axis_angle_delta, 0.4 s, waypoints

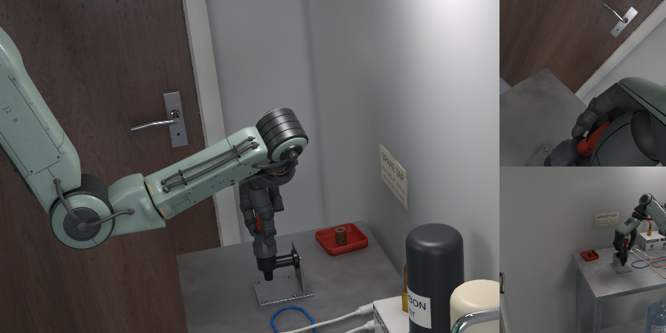R 484 172 133, 1 0 -100, -25 97 0, 31, tips 19 31 149, 31 81 150, 8 81 150, -13 48 79. Camera 467 -1144 821, 1 92 -39, 99 -6 -12

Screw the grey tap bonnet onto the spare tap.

position: -0.1 0.0 0.0; rotation: -0.24 0.30 0.92 1.0; gripper: 1.4; thumb: 0.1 1.0 -0.3; index: -0.1 -0.6 -0.1; middle: 0.0 -0.4 -0.1; ring: 0.0 0.0 -0.1
